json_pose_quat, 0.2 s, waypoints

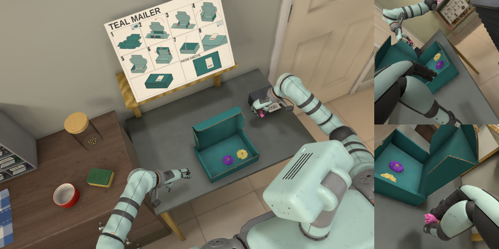R 570 -155 890, 0 0 -100, 37 93 0, 1, tips 11 23 104, 18 37 104, 3 37 105. L 416 274 898, 2 -8 -100, -21 97 -9, 81, tips 13 10 103, 18 -88 104, 3 -89 106. Base. Camera 21 261 1876, 54 -10 -84, -35 -93 -12
{"right": {"position": [0.570, -0.155, 0.890], "rotation": [0.001, -0.189, -0.982, 0.000], "gripper": 0.001, "thumb": [0.011, 0.023, 0.104], "index": [0.018, 0.037, 0.104], "middle": [0.003, 0.037, 0.105]}, "left": {"position": [0.416, 0.274, 0.898], "rotation": [0.003, -0.106, 0.993, -0.043], "gripper": 0.081, "thumb": [0.013, 0.010, 0.103], "index": [0.018, -0.088, 0.104], "middle": [0.003, -0.089, 0.106]}, "base": [0.000, 0.000, 0.000]}

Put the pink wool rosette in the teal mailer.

{"right": {"position": [0.561, -0.154, 0.888], "rotation": [0.002, -0.187, -0.982, 0.000], "gripper": 0.000, "thumb": [0.015, 0.044, 0.097], "index": [0.015, 0.026, 0.098], "middle": [0.004, 0.031, 0.102]}, "left": {"position": [0.415, 0.274, 0.898], "index": [0.018, -0.089, 0.104]}}
